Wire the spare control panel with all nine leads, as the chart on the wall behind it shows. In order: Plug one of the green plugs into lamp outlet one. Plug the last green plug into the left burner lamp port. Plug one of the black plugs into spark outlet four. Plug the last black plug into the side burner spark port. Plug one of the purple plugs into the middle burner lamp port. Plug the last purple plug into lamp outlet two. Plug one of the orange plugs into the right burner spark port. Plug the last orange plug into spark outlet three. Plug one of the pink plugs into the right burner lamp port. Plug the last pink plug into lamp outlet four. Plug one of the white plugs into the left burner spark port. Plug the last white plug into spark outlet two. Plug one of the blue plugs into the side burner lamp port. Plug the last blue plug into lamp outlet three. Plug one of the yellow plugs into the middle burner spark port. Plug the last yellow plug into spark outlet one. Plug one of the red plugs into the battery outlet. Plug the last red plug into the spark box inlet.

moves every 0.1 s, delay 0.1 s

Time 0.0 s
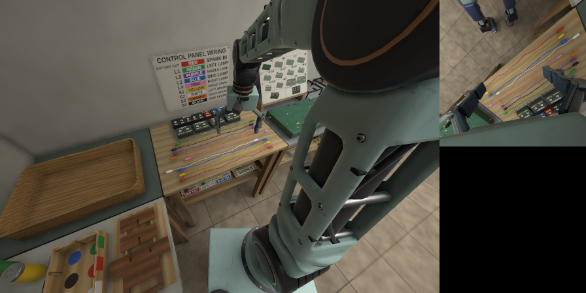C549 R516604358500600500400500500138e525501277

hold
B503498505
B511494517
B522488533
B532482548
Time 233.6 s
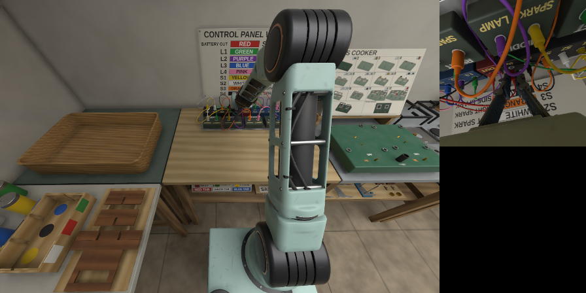C549 R525624433501566575400500502012e528519316

R500515500498500500500
R500517498497500500500
hold
R500512499
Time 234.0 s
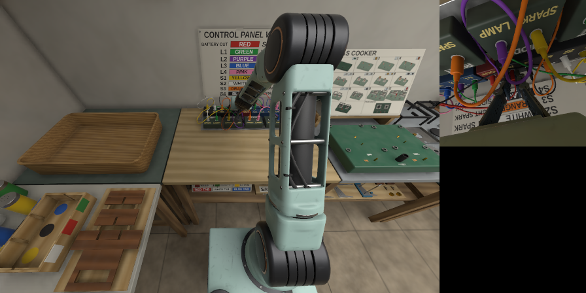C549 R524626434502565576400500502012e529520317

R500505499
R500500499498500501500
R500499499
R500499500500500500500
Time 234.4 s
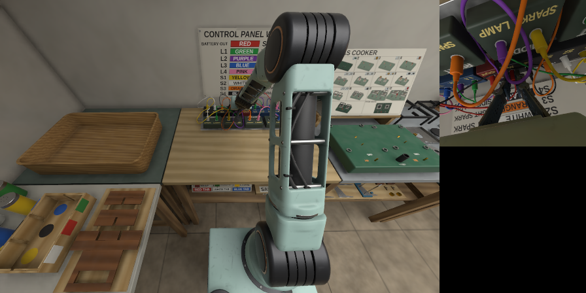C549 R524626433501566575400500502012e529520316

R500500500
R500502500
hold
hold
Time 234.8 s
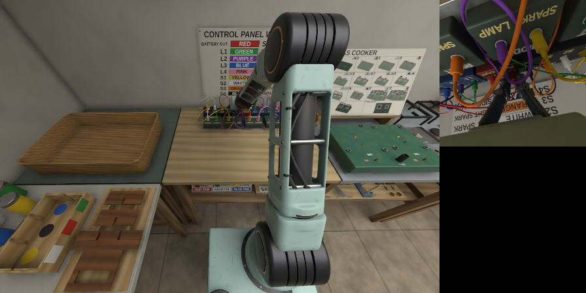C549 R524626433501566575400500502012e529520317

R500502500500500500510
R500502500500500500509
hold
hold
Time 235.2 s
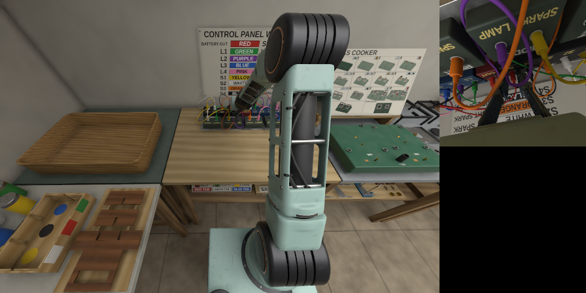C549 R524627433501566575400500502021e529520317

R501496503
R501488508
R500476509
R499462505499500500500
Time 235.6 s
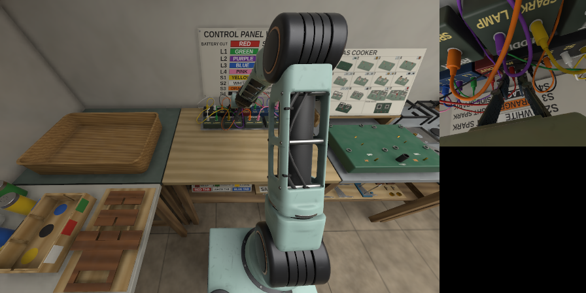C549 R525622436501566575400500502021e527519315

R499455500497500500500
R499454494492500500500
R500456487488500500500
R501464471487500500500
